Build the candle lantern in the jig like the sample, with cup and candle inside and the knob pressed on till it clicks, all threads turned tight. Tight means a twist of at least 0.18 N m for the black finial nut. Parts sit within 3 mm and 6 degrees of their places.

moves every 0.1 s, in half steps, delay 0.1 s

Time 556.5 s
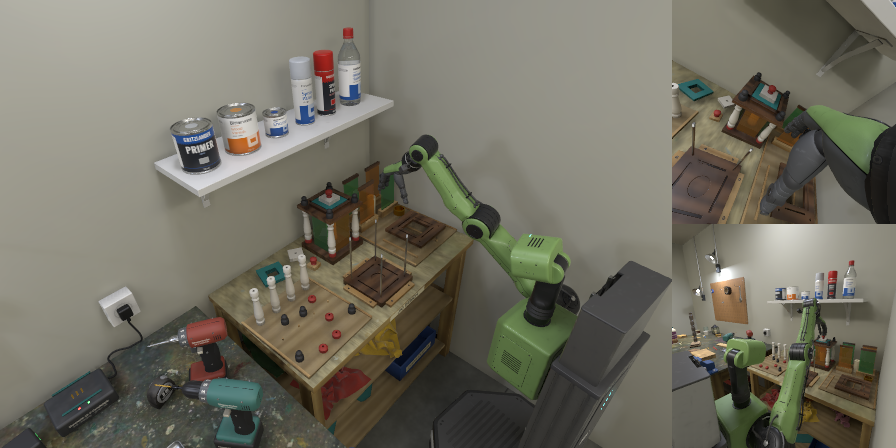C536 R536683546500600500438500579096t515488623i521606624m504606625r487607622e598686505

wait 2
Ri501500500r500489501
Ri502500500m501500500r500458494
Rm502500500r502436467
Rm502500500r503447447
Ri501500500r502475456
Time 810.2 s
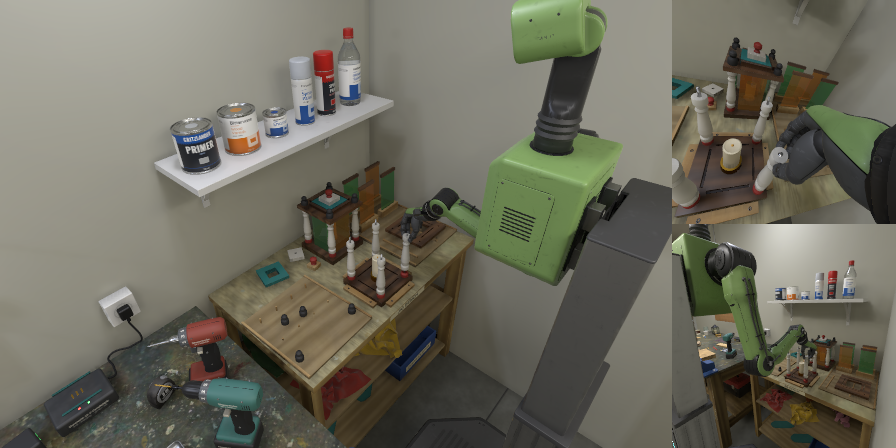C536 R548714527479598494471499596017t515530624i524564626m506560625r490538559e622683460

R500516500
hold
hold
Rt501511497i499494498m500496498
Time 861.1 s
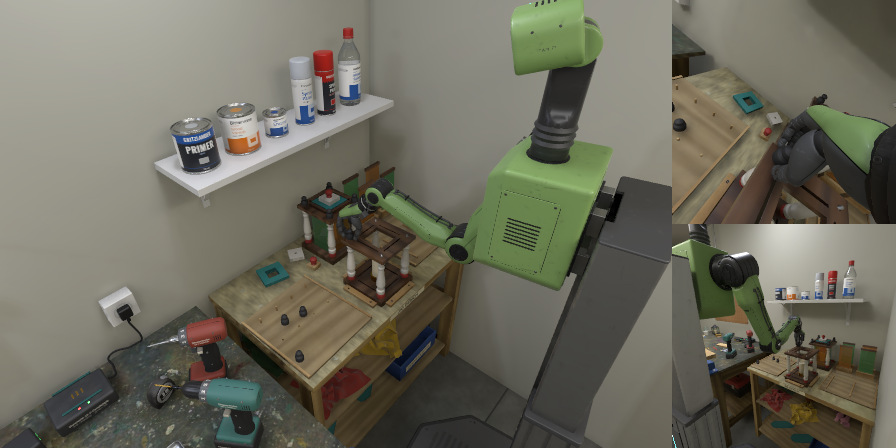C536 R499709525500600500421500561031t515525624i523571625m507571626r490538559e577679472

Rm500501500
R500498500500498498500r500501503
R498494498505484490500
R494490498511466479500
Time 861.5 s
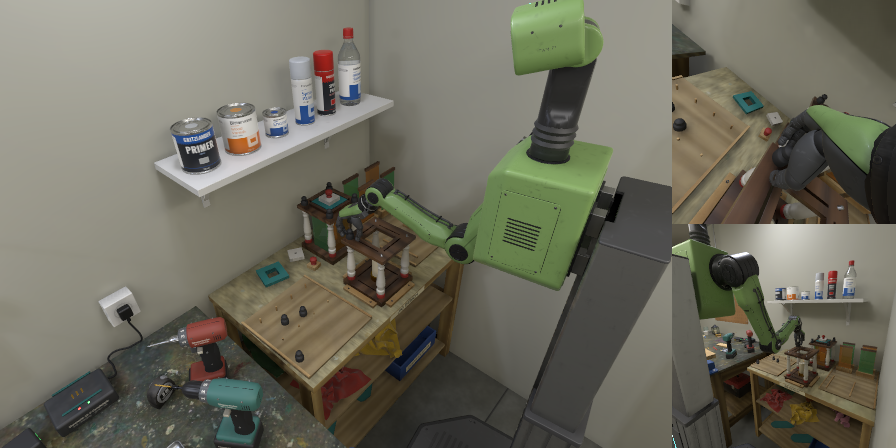C536 R499709525501600500420500561041t515519624i523575625m507575626r490540565e577679472

R492486496517448471500
R492484494518438467500
R492486492518434465500
R494486492516430467500
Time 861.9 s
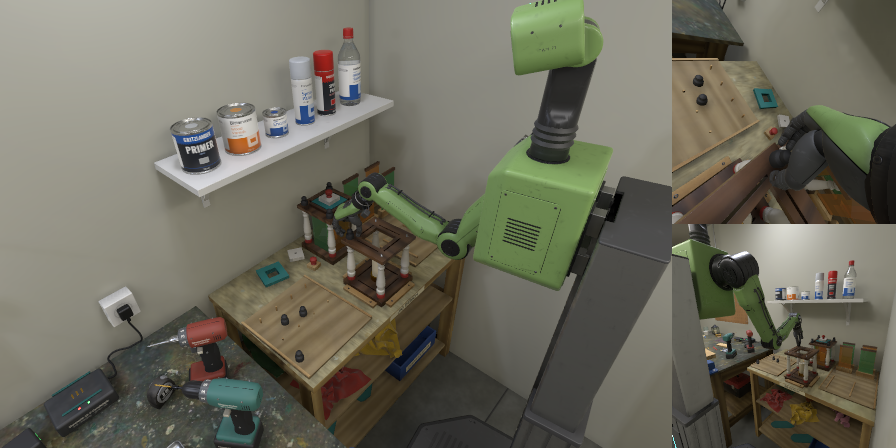C536 R498706525519597517405514526041t515519624i523575625m507575626r490540566e569675474

R496488492516430469500
R498490492515428471500
R500494492513428471500
R502494492513426473500
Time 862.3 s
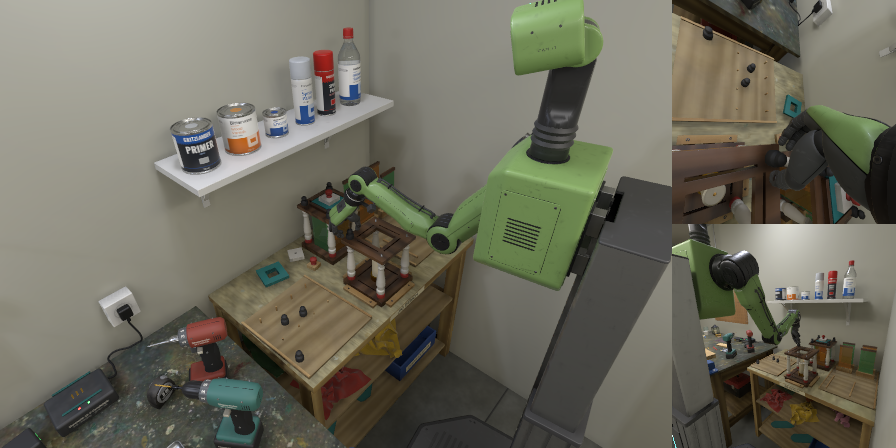C536 R498703524526589537407533485041t515519624i523575625m507575626r490540566e564672474

R504496494511426475500
R504498494509426476500
R506500494507426478500
R508502496507424480500
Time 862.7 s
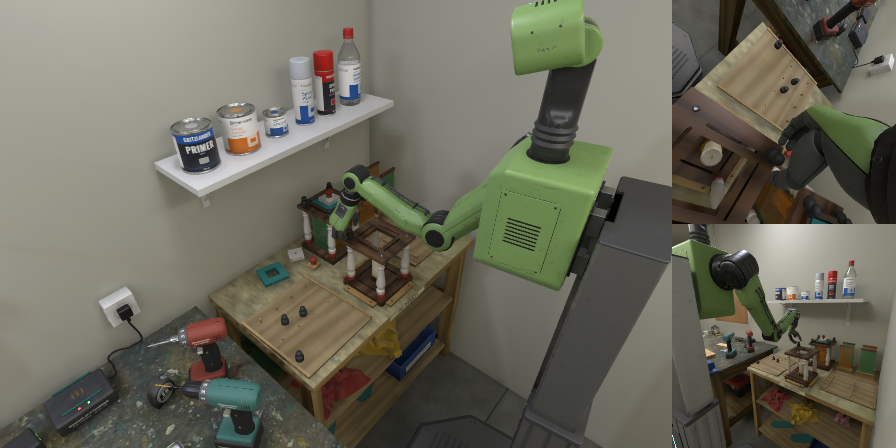C536 R498702524514581557439553441041t515519624i523575625m507575626r490540566e560669474

R508502500507424480500
R510504502505424482500
R508504502503424482500
R508508504501424482500
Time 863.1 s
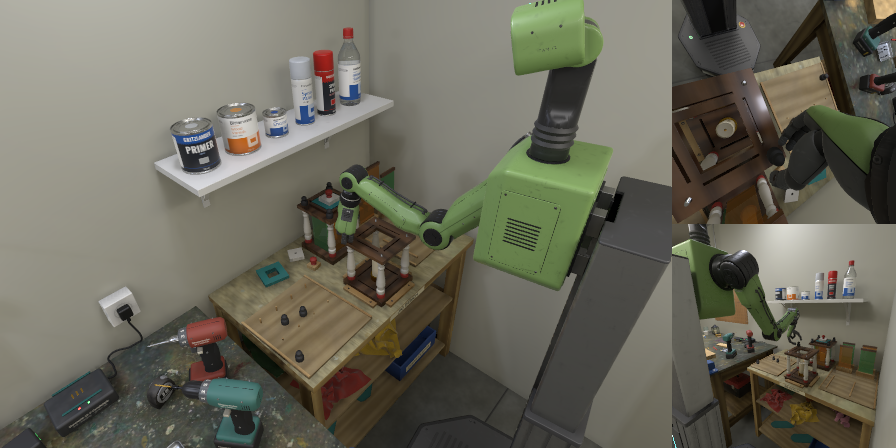C536 R499703523491578562487561422041t515519624i523575625m507575626r490540566e559669475

R506508506499424484500
R506510508497424484500
R504508508497432488500
R502508508498446490500
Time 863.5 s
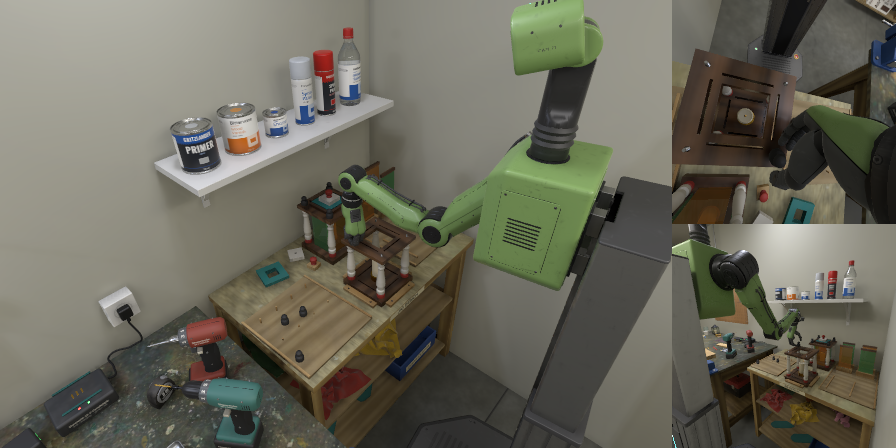C536 R499705524471580552531560426041t515519624i523575625m507575626r490540566e559667477

R502504504498470494500
hold
R500500500500498500500
hold
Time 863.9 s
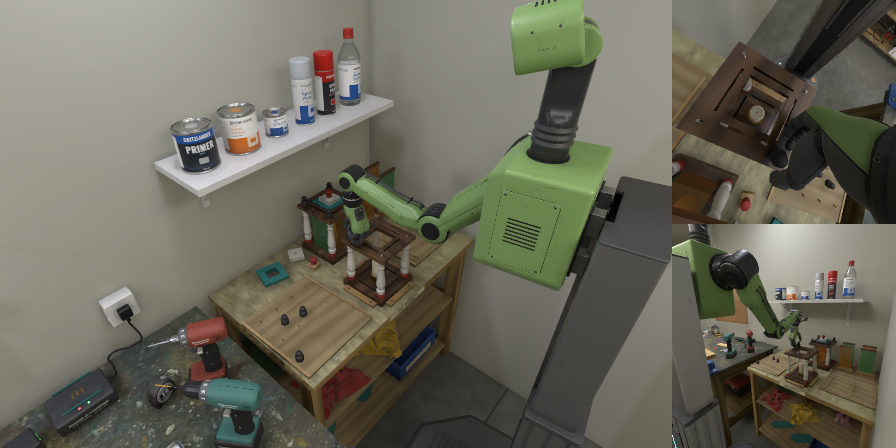C536 R499706524463582543551557435041t515519624i523575625m507575626r490540566e558666478

hold
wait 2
R502500500
hold
hold
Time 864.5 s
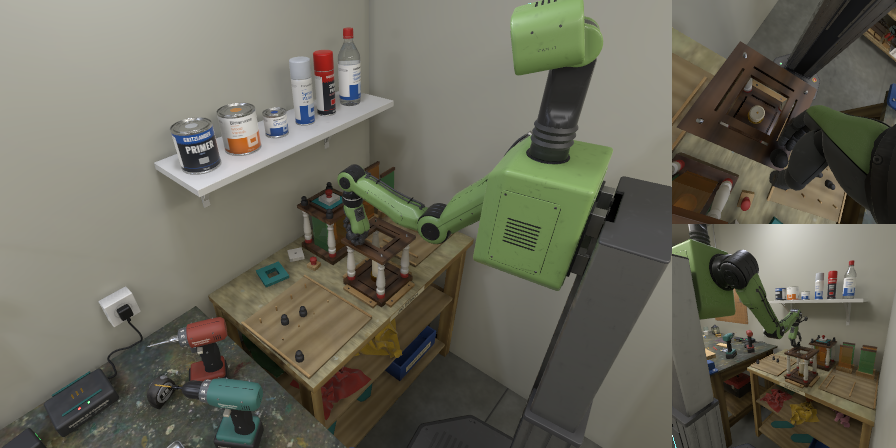C536 R499706525462582543551557436041t515519624i523575625m507575626r490540566e558666478

hold
Rt500505500i500496500m500494499
hold
Rm500494499
Rt500504500i500497500m500495500
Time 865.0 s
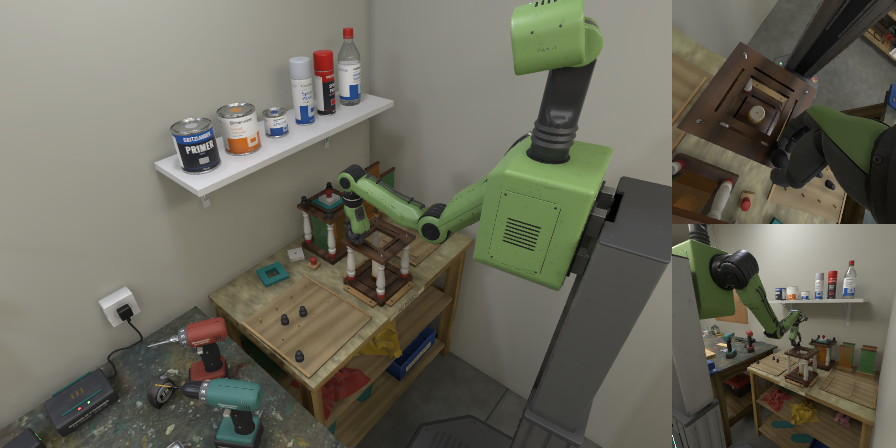C536 R499706525462582543551557436033t515523624i523571625m507570625r490540566e558667478

Rt500504500i500497500m500496500
Ri500497500m500496500
Rt500499500i500497500m499500500
Ri500497501
Ri500497501
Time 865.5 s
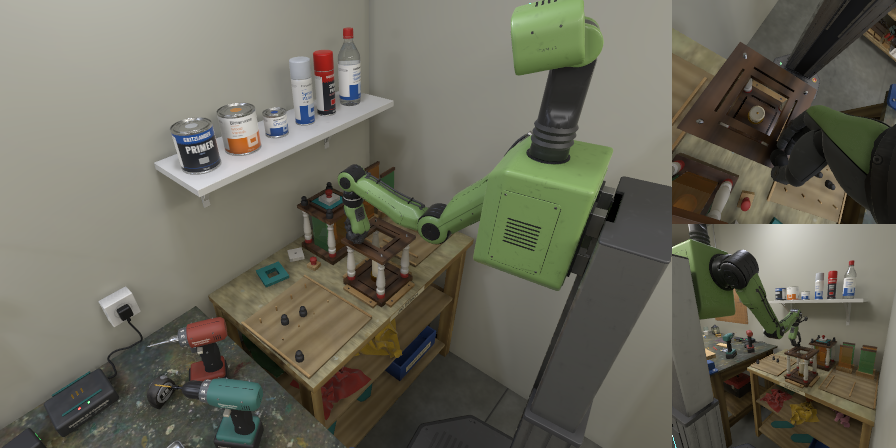C536 R500706524463582543551557436027t515525625i523568625m507567625r490540566e558667478

Ri500496500
Ri500494500
Rt500505499i500497499m500498499
Rt501511497i499495498m500495498r500501498
Rt500510498r500500497
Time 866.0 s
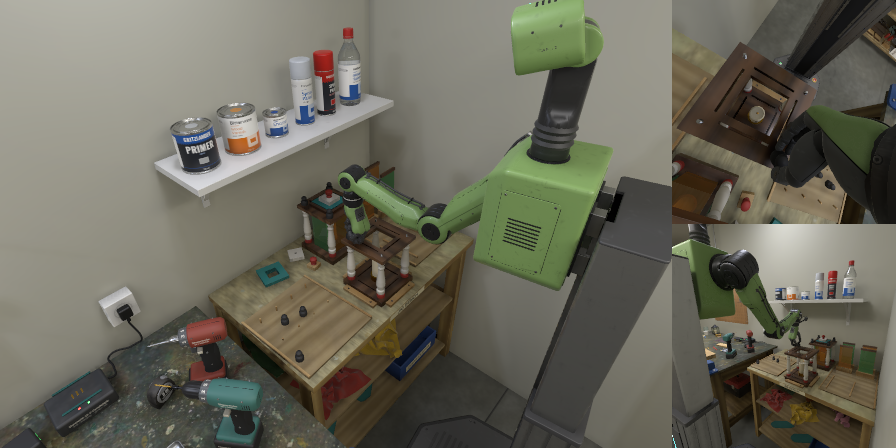C536 R500706524463582543551557436025t515525624i524563626m506566625r490540566e558667478

R498500500500518500500t501510498i499495499
R494500496500552500500t501512498i499495499m500494499r500500497
R490500497500584498500t501514497i499494498m500493498r500500497
R486500497500604498500
